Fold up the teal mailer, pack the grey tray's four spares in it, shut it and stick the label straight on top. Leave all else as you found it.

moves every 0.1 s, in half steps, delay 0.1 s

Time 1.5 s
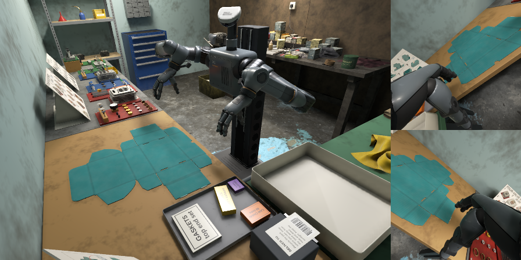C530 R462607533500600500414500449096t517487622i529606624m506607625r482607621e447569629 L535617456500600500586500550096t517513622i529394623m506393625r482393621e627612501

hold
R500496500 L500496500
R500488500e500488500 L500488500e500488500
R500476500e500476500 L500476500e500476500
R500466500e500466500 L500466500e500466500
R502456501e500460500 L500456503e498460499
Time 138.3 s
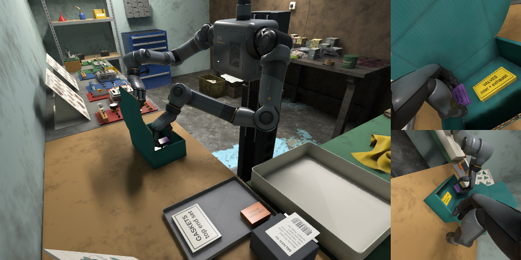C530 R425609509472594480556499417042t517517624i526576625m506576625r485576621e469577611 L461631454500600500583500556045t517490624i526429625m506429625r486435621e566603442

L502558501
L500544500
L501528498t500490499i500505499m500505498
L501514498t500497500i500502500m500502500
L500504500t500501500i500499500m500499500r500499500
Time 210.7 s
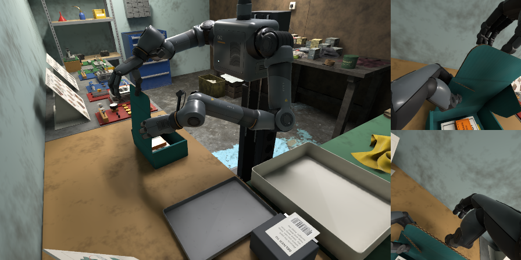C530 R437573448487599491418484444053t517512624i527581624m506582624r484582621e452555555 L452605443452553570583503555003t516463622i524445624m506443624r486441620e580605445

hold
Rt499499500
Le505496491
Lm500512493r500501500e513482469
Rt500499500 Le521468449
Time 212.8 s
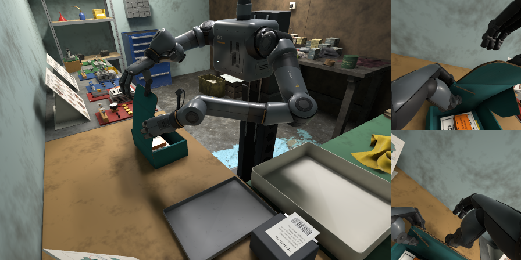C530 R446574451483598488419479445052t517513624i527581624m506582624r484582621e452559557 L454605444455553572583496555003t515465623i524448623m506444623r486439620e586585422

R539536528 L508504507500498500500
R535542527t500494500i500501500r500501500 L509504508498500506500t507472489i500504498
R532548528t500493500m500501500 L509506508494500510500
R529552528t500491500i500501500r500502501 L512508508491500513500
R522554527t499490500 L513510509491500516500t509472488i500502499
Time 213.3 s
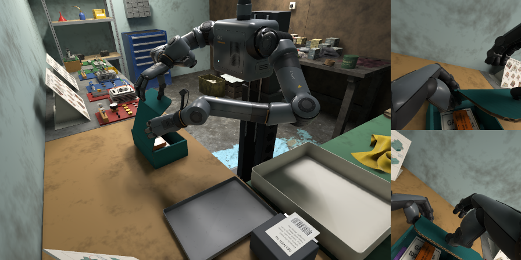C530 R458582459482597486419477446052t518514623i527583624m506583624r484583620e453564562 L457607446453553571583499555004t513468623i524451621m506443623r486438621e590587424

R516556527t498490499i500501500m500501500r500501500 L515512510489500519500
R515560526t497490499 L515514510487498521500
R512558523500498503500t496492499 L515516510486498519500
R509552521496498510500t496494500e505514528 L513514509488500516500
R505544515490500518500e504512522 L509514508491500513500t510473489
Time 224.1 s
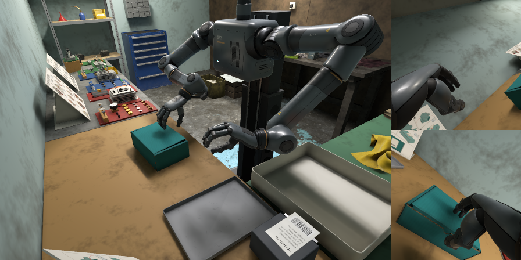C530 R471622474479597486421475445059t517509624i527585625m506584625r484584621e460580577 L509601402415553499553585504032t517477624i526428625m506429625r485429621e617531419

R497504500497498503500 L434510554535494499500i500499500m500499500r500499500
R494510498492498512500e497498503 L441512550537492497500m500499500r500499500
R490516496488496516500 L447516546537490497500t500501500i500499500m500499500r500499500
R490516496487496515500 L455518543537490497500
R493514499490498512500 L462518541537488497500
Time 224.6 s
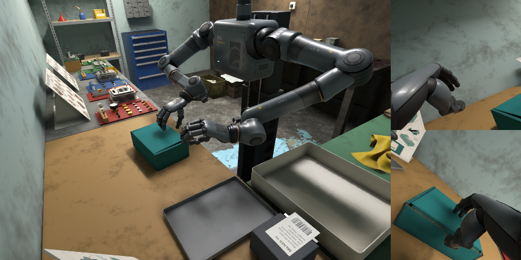C530 R469623473472594480424466445059t517509624i527585625m506584625r484584621e460580577 L491604417415552511553579532035t517479624i526428625m506427625r485427621e620553421

L464520538537486497500e477544499
L470528538534486498500t500501500i500499500m500499500r500499500
L478534534532484496500
L480538533525486495500
L476538537
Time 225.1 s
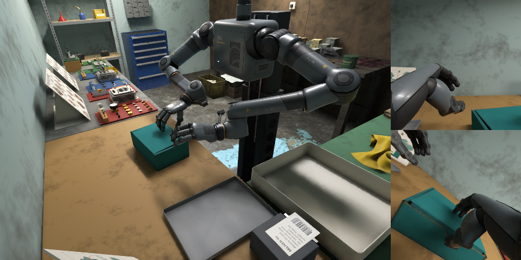C530 R468625473468591476426460446059t517509624i527585625m506584625r484584621e461581578 L482610427415549517548562563037t517480624i526427625m506426625r485426621e615567422

R500500500 L472538539
L472538539500500500500
L479530530
L491514513
hold
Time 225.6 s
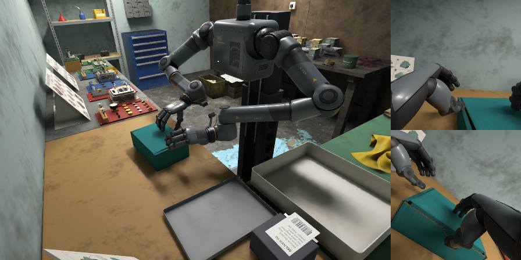C530 R468625472468592476426460446059t517509624i527585625m506584625r484584621e461581578 L475620437415549517546558567037t517480624i526426625m506426625r485426621e609580426

hold
hold
hold
hold
L502498501
hold
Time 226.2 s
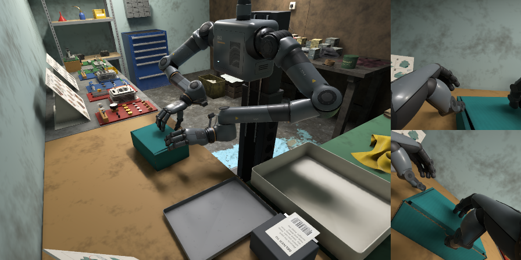C530 R468625472468592476426460446059t517509624i527585625m506584625r484584621e460581578 L475621437415549517547558567037t517480624i526426625m506426625r485426621e608581426

hold
hold
R498492496499498502500 L497508503
R495486493497498503500 L493514505
R497490495 L493516505
L497514503
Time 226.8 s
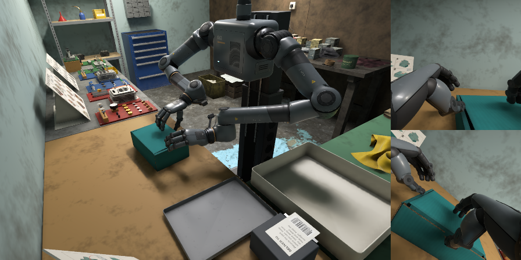C530 R468624472467591475427458446059t517509624i527585625m506584625r484584621e460581578 L474622438415549517547558567037t517480624i526426625m506426625r485426621e608582426

L500510500
L500508500t498504500
Lt497505500
Lt497506500
Lt496507501
L498508499t496508501
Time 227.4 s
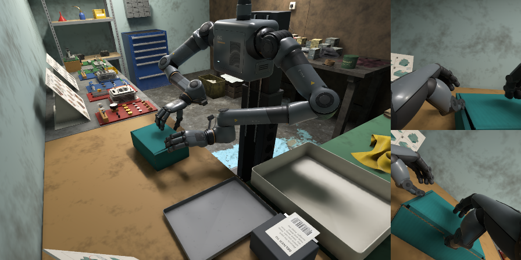C530 R468623471467591475427458446059t517509624i527585625m506584625r484584621e460581578 L474623438414549517547558567033t519476623i526426625m506426625r485426621e608583427

L498512499t495509501
hold
L498514499t494511501
Lt493512501
Lt493513501
Lt492514501
Lt492515501
Lt491516501
R495502496 Lt491516501
R494502495 L498516499t490517501
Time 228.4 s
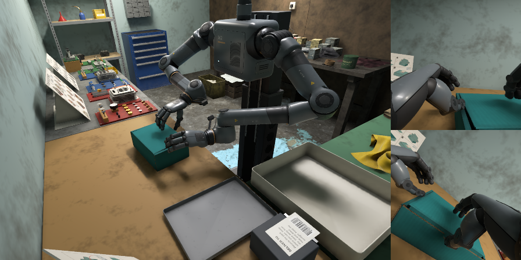C530 R468623472466591475427458446059t517509624i527585625m506584625r484584621e460581578 L474623438414548517546558567033t519476623i526426625m506426625r485426621e608583428

R491500495 Lt490518500
R490500494 Lt489519500
R490502494
R492502493 Lt489520500
R494502495 Lt489521499
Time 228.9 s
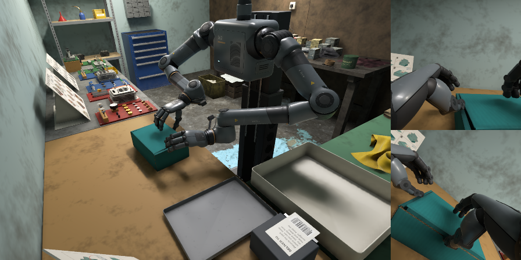C530 R467623471466591475427458446059t517509624i527585625m506584625r484584621e460580578 L474623439414548517546558567033t518476623i526426625m506426625r485426621e608583428

Lt488522499
R497502497 L498516499t488523499
Rt501502500 Lt488523499
Rt501503500
Lt489524499
hold
Rt501503500 Lt488525499
Lt488525498
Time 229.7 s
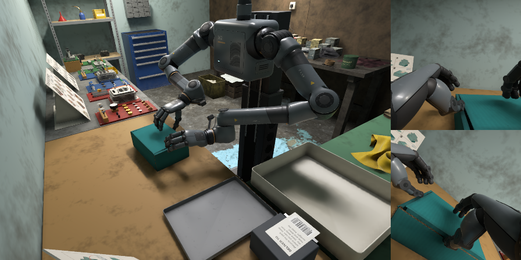C530 R466623470467591475427458446060t517508623i527585625m506584625r484584621e460580577 L474623439414548517546558567035t517478623i526426625m506426625r485426621e607583427

L500508500
Rt501504500 L501498498500500497500t488525498
L503498497t490523498
L505506494t493519498
L507510495t495515498
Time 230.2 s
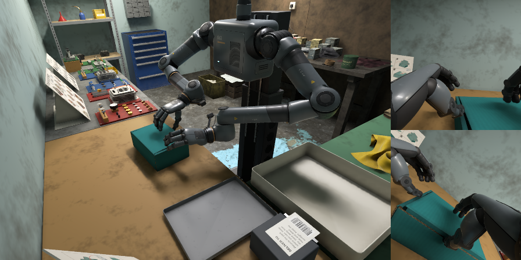C530 R466623470467591475427458446060t517508623i527585625m506584625r484584621e460580577 L474621438414548517546558567044t512486623i526426625m506426625r485426621e608582426

Rt501504500 Lt496512499
Lt499508499
Lt500505500
Rt501505500 Lt501504500
L499510502t502502500
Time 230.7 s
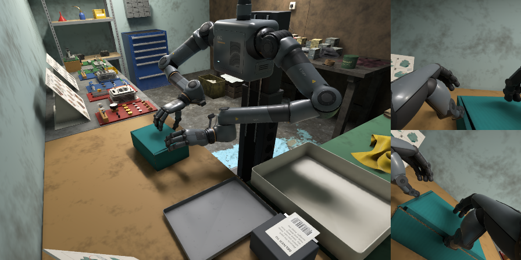C530 R466623470467591475427458446059t517508623i527585625m506584625r484584621e460580577 L475621437414549517546558567045t512488623i526426625m506426625r485426621e608581426

L499512502t502500500
L499512502t502500500
L499510502t502499500
Rt501502501 L499510502
L499510502t501499501
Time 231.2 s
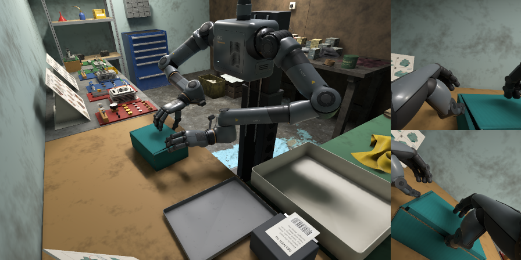C530 R466623470467591475427458446057t517511623i527585625m506584625r484584621e460580577 L475623437414549517546558567040t516483622i526426625m506426625r485426621e608582427

L499508502
Rt501500500 Lt499500501
hold
hold
R502502501t500499500 L500498500
R502500504t499498500 L499492502
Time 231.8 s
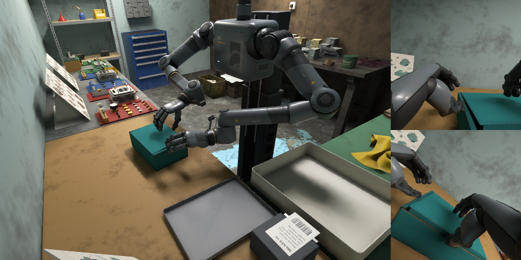C530 R466623470467591475427458446057t518511624i527585625m506584625r484584621e460580577 L475624437415549517547557567036t518479623i526426625m506426625r485426621e608583427

R500498506 L496492505
R498496506 L493498508
R497496503 L498504506t500499500
L499508502
L499508502
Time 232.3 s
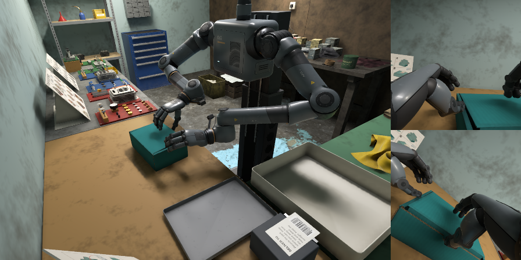C530 R466623471467591475427458446059t517509624i527585625m506584625r484584621e460580578 L474623439415549517547558567036t517479623i526426625m506426625r485426621e608583427

Lt500502501
Lt499504501
hold
Lt499506501
L497506500t498506501
L497510500t498507501
R498500499
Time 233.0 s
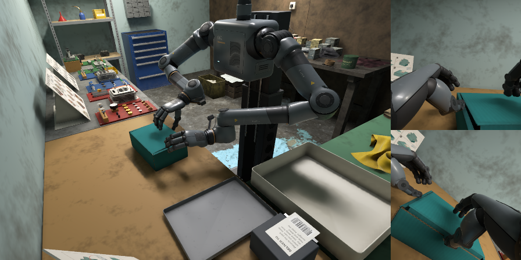C530 R466622471467591475427458446059t517509624i527585625m506584625r484584621e460580578 L474623438414549517546558567034t518477623i526426625m506426625r485426621e608583427

L497510500t497509501
hold
Lt496511501
Lt496512500
hold
L497510500t495513500
R494500498 L497512500t495513501
R490500496 Lt494514501
R490500496
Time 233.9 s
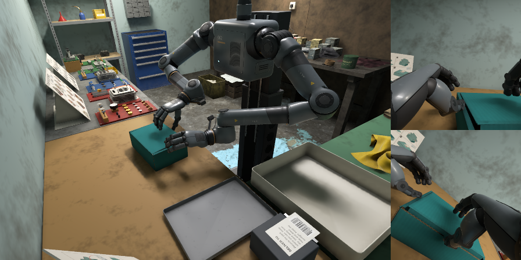C530 R466622471467591475427458446059t517509624i527585625m506584625r484584621e460580578 L474624438414548517546558567034t519477623i526426625m506426625r485426621e608583428

R493502496 Lt494515501
R495500496 Lt493516501
R495498496t500501499 Lt493517501
R494494498
R496490499 Lt493518500
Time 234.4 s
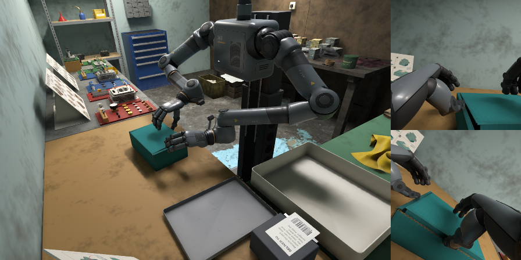C530 R465622470467591475427458446060t517507624i527585625m506584625r484584621e460580578 L474623438414548517546558567034t518477623i526426625m506426625r485426621e608583428

R496486499
R495484496t500502500 Lt492519500
R494482495 L499516502
R494480495t500500501 L499514502t492519500
R491478495 Lt492520500
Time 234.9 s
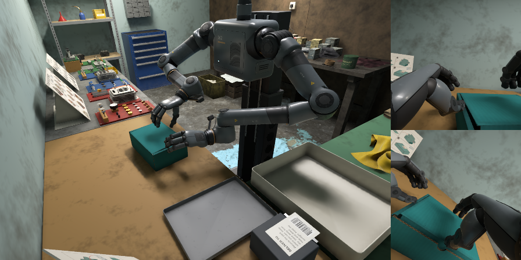C530 R464618470467591475427458446058t517509623i527585625m506584625r484584621e459579578 L474623438414548517546558567035t518478623i526426625m506426625r485426621e608583428

R491478495
R492478493 Lt492521500
R491480492
R490482494 L499514502t491521500
R491486495
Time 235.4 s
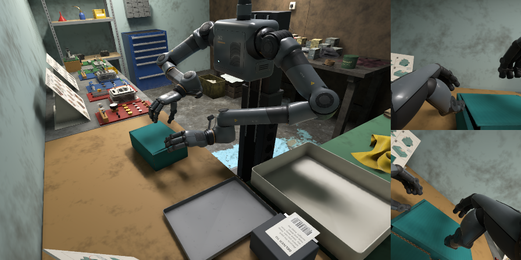C530 R462612469467591475427458446059t517509624i527585625m506584625r484584621e458577577 L474623438414548517546558567036t517478623i526426625m506426625r485426621e608583427

R494492498 Lt491521499
L499514502
Lt492521499
R497502497 Lt492521499
R500506500
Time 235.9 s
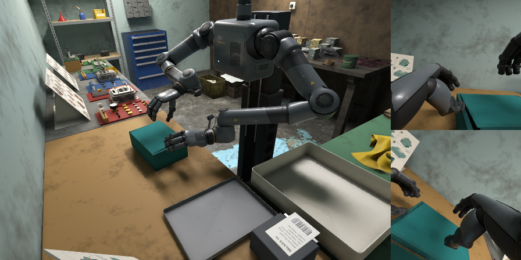C530 R461609468467591475427458446059t517509624i527585625m506584625r484584621e457576577 L474623438414548517546558567037t517479623i526426625m506426625r485426621e607583427

R514528512502498501500 L500514503
R526550522
R521556518500498500500e511518515
R511550509e508512507
R497538500e506508502 Lt493520499
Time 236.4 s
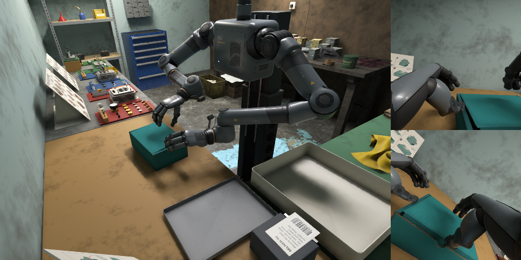C530 R465619471466591474428458445059t517509624i527585625m506584625r484584621e459579579 L474623438414548517546558567037t516480623i526426625m506426625r485426621e607583427

R492526493e504506498 Lt494520499
R494514495e501502498 Lt494520499
R497504497
L500512503
Lt494519500
Lt495519500
Rt500500499 Lt495518500
L500514503
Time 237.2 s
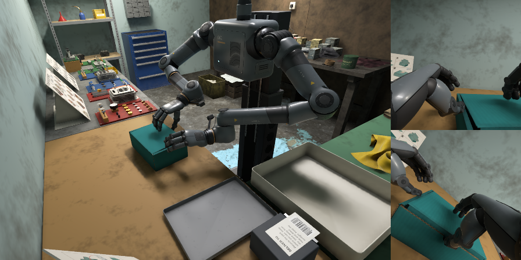C530 R465624471466591474428458445059t517509624i527585625m506584625r484584621e460581579 L474623438414548517546558567037t516480623i526426625m506426625r485426621e607583427

R497500497
hold
Lt495518500
Rt500501501
hold
R497502500 Lt496517500
R494502498t501502500
R493502496
R493502496498500499500
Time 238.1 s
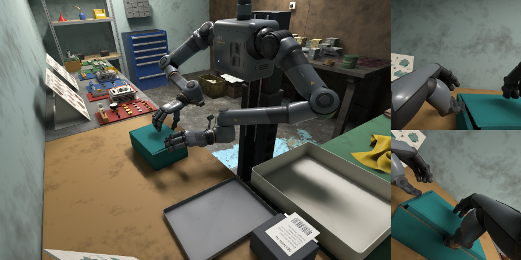C530 R464624470466591475428458445060t517508624i527585625m506584625r484584621e460581579 L474623438414548517546558567037t517479623i526426625m506426625r485426621e607583427

R491502495
R491502495t501505500 L500514503
R491502495
Rt501507500
R498502499
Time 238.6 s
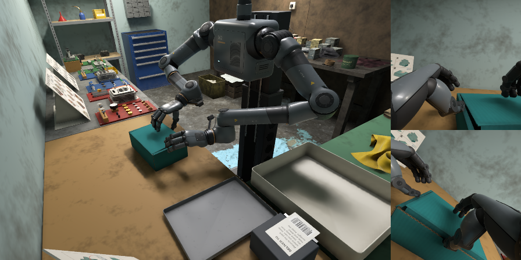C530 R463624470467591474428458445063t517505623i527585625m506584625r484584621e460580579 L474623438414548517546558567036t517479623i526426625m506426625r485426621e608583427

Rt501508500
Rt501508500
hold
Rt501508500
hold
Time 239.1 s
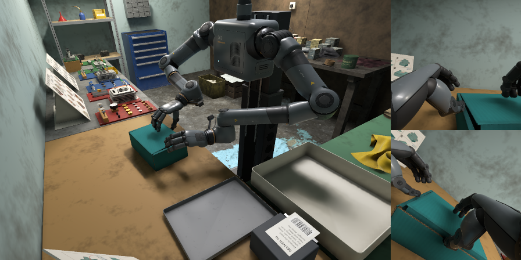C530 R464624470467591474428458445060t516508623i527585625m506584625r484584621e460580579 L474623438414548517546558567036t517479623i526426625m506426625r485426621e608583427

R496500499 L499514502
R496498499499500502500
R495492496
R495488496t502507501 Lt494517500
R494484495
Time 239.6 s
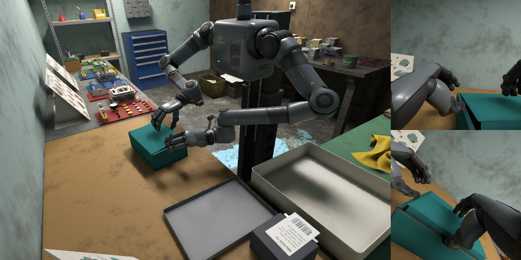C530 R464623470467591474428458445059t516509623i527585625m506584625r484584621e460580579 L474623438414548517546558567037t518479623i526426625m506426625r485426621e608583427

R494484495
R493482496t502506500
R493480496
R494480495
R494480495
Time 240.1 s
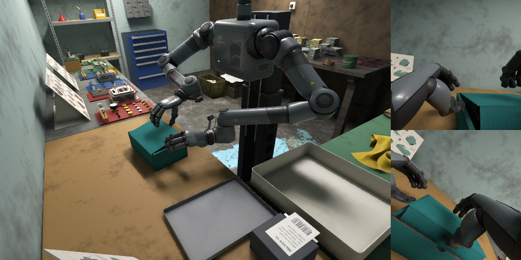C530 R463618470467591474428457445058t517510624i527585625m506584625r484584621e459579579 L474623438414548517546558567036t517479623i526426625m506426625r485426621e608583427

R492480493t502504499
R492478493 Lt494517500
R494480495t502503499
R494484495 Lt493517500
R494488498t502501500
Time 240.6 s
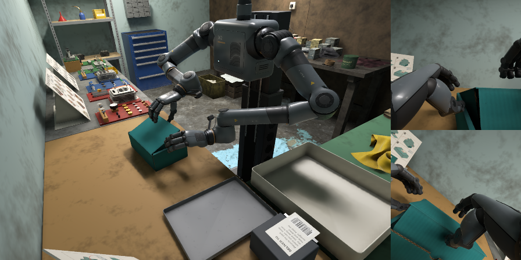C530 R462612469467590474428457445056t517512623i527585625m506584625r484584621e458578579 L474623438414548517546558567036t517479623i526426625m506426625r485426621e608583427

hold
Rt501500501
Rt500500501
Rt499500501
Rt499500500 L499506502
Rt499499500 L500492500501502498500
L501484498497506503500t494517500
